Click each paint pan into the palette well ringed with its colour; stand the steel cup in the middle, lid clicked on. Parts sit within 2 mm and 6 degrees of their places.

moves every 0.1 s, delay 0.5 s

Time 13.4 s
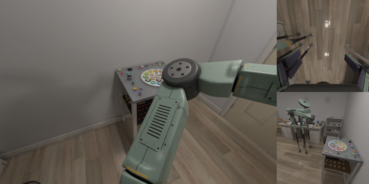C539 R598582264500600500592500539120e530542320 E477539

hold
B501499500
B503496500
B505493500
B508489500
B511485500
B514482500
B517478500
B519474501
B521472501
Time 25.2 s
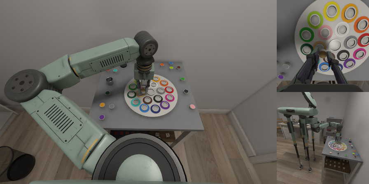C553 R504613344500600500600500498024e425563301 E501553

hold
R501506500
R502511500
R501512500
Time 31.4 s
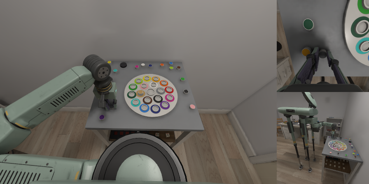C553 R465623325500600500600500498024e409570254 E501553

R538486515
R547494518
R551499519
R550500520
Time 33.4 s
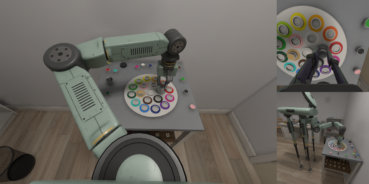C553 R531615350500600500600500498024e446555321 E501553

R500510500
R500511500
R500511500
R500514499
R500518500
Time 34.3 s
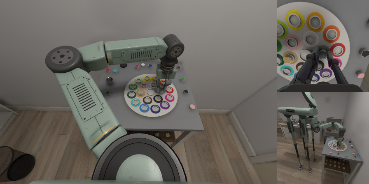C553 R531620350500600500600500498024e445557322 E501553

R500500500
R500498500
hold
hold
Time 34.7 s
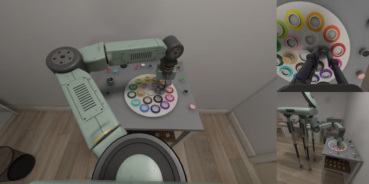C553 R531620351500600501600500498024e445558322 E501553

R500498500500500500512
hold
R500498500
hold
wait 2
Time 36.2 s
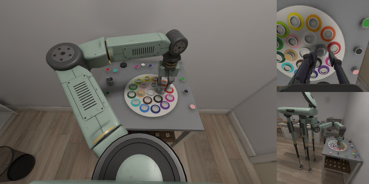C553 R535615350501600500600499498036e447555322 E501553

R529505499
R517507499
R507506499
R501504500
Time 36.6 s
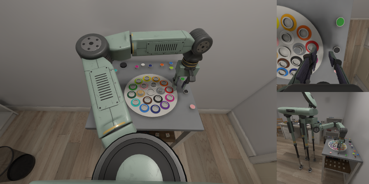C553 R556614349500600500600500498036e465553332 E501553

hold
hold
hold
R500507501
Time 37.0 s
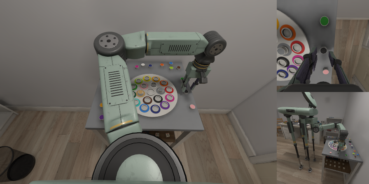C553 R566616349500600500600500498036e476554336 E501553

R501513501
R501515500
R501512500500500500464
R500508500
hold
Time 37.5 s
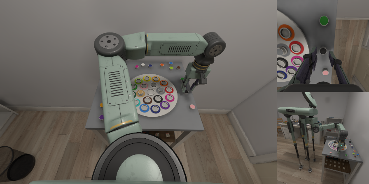C553 R566617349500600500600500498036e476555336 E501553

hold
R500500500
hold
hold
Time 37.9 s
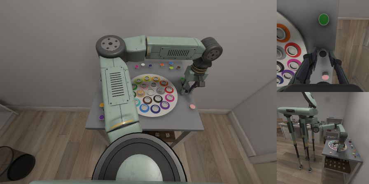C553 R567622349500600500600500498035e477557337 E501553

R500492500
R498483499
R489477497
R477478493
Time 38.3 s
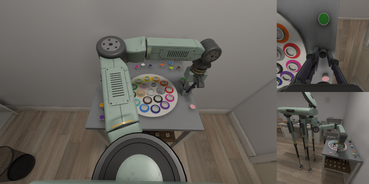C553 R567623349500600500600500498024e477558337 E501553

R465484490
R458493487
R454498486
R454500486
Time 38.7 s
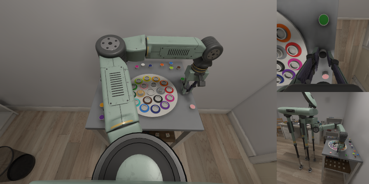C553 R566620349500600500600500498024e476556336 E501553

R453501486
R456501486
R462502488
R470503491
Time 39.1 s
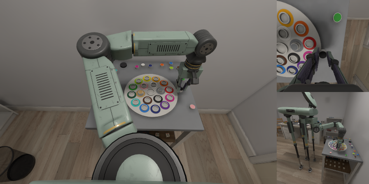C553 R553613345501600500600499498024e463553331 E501553

R483504495
R494505498500500501500
R499505500
hold
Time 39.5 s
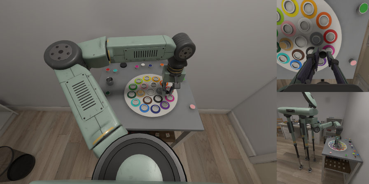C553 R534613339501600500600499498024e445553320 E501553

hold
hold
R501505500
R501510501
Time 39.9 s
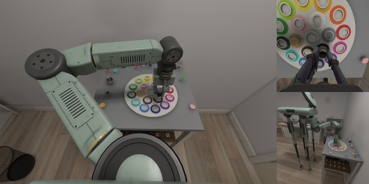C553 R526615337500600500600500498024e438555314 E501553

R501512501
R500511500
R500514500
R500520500
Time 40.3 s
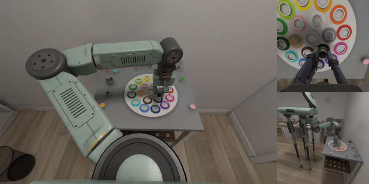C553 R526615337500600500600500498024e438555314 E501553

R500518501
R500517501
R500510500
R500502500
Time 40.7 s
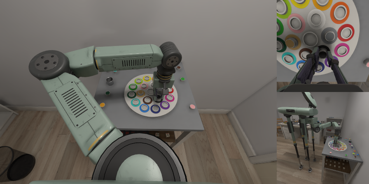C553 R526620337500600500600500498024e438557315 E501553

R500499500
R500497500
hold
hold
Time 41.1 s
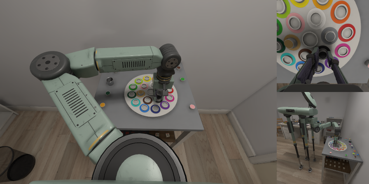C553 R526621337500600501600500498024e438558316 E501553

R500496500500500500512
hold
hold
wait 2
R500501500
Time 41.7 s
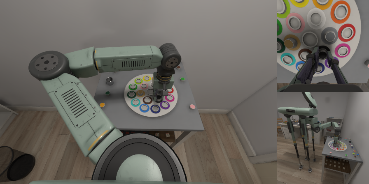C553 R526620337500600500600500498024e438557315 E501553

R501496500
R503488500
R512484497
R527488492
R540495488
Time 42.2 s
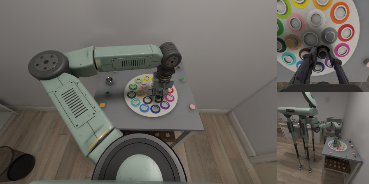C553 R526619337500600500600500498036e438557315 E501553

R548499486
R552500485
R552500485
R549500486
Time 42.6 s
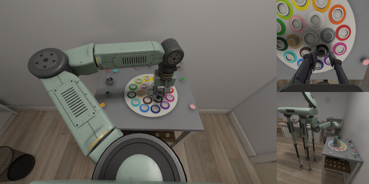C553 R528615336500600500600500498036e440555316 E501553

R545501487
R537503490
R525506493
R515506496
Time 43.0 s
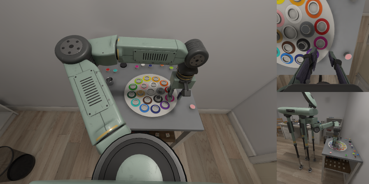C553 R546614331500600500600500498036e456551327 E501553

R506506498
hold
hold
hold
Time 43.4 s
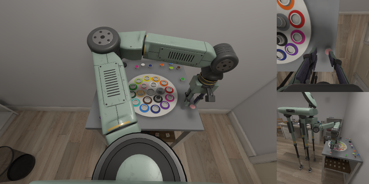C553 R565615326499600500600501498036e475549335 E501553

R501507500
R501514499
R501515499
R500512499500500500464
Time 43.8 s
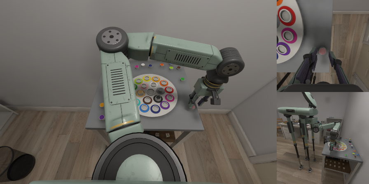C553 R569617324500600500600500498036e480550336 E501553

R500508500
hold
hold
hold
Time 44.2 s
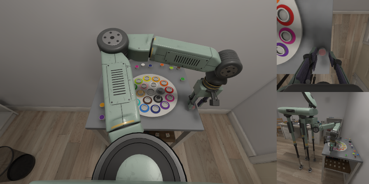C553 R569620324500600500600500498036e480552336 E501553

hold
hold
R499491500
R497482501
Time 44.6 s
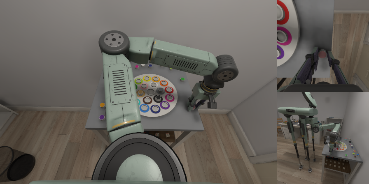C553 R569623324500600500600500498027e480553337 E501553

R487476507
R476478514
R464486521
R456494525
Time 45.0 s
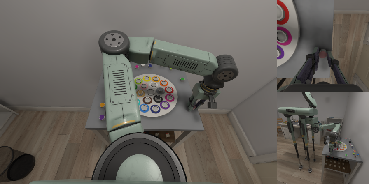C553 R569623324500600500600500498024e480553337 E501553

R454499527
R453500527
R453500527
R453500526
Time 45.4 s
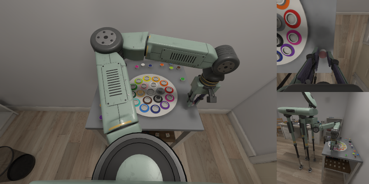C553 R566616326500600501600500498024e474550334 E501553

R453500527
R453501527
R453500527
R455500525
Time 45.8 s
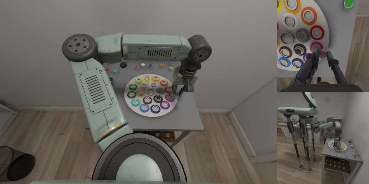C553 R545613338501600500600499498024e455552327 E501553

R461501522
R469503518
R482505511
R493505504
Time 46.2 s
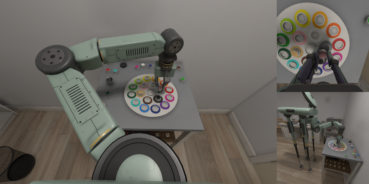C553 R525613349501600500600499498024e441555317 E501553

R499504500
hold
R501501500
hold
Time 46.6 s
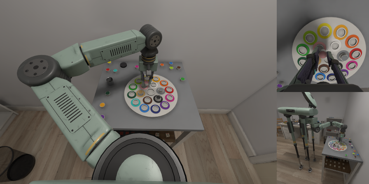C553 R509614358501600500600499498024e433558310 E501553

hold
hold
R500505500
R500511500
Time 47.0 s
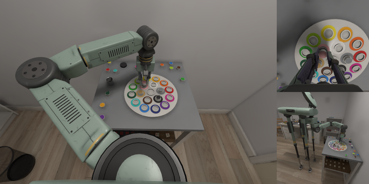C553 R507615359500600500600500498024e432558309 E501553

R500512499
R501511500
R500514500
R500518500
R500519500
hold
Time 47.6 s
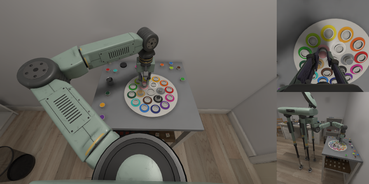C553 R507617359500600500600500498024e432559310 E501553

R500511501
R500504501
R500500501
R501499501
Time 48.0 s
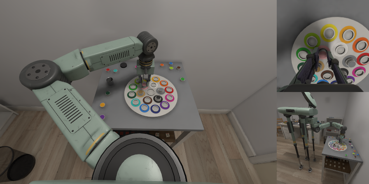C553 R508620360500600501600500498024e432561310 E501553

R501498501
hold
hold
R500498501500500500512
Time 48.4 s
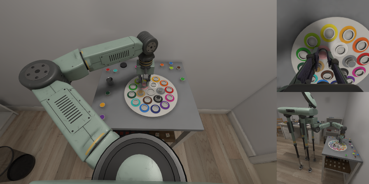C553 R508620359500600501600500498024e432561310 E501553

hold
hold
hold
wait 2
R500496500
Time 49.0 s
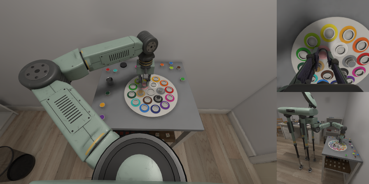C553 R508620359500600500600500498024e432561309 E501553

R500487502
R497484511
R493488526
R489495540499501500500
R488499548
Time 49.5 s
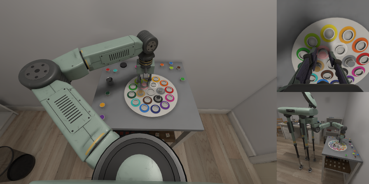C553 R508620359500600500600500498036e432560310 E501553

R487500551500502500500
R486500552
R486501550
R488502544501501500500
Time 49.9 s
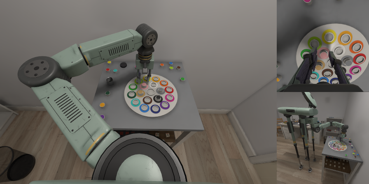C553 R507615363500600500600500498036e433558311 E501553

R490503536
R493506526502501501500
R496507515501501501500
R499506507501501500500
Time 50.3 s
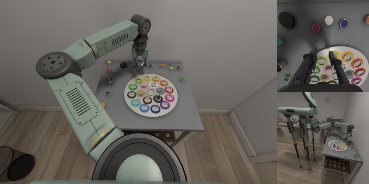C553 R501614385500600499600500496036e441560318 E501553

R499503502
R500502500
hold
hold
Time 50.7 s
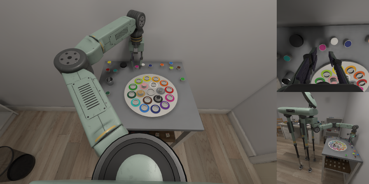C553 R496615400500600499600500495036e448561324 E501553

hold
R501506500
R502513500
R502516500
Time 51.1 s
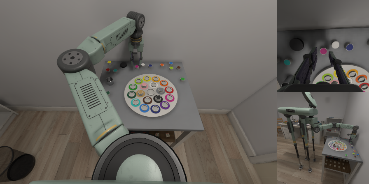C553 R496617402500600500600500494036e449562325 E501553

R501513500500500500464
R500507500
R500503500
hold
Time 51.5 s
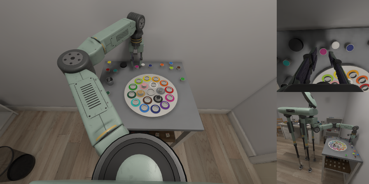C553 R496618402500600500600500494036e449562325 E501553

hold
R500492500
R501482498
R508476489
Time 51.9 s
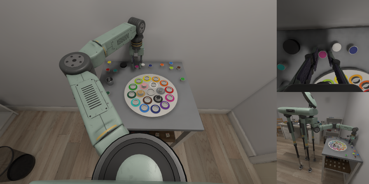C553 R497623402500600500600500494026e449565325 E501553

R515478479
R522485469
R527493462
R529499458
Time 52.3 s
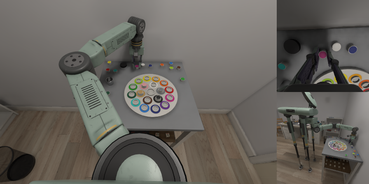C553 R497621402500600500600500494024e449564325 E501553

R530500458
R530500458
R531500457
R531500457
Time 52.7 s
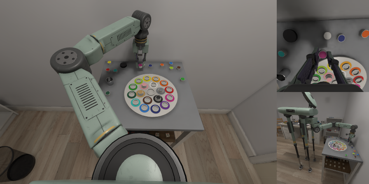C553 R502613394500600501600500494024e447559323 E501553

R530500458
R530500458
R530500459
R530501458
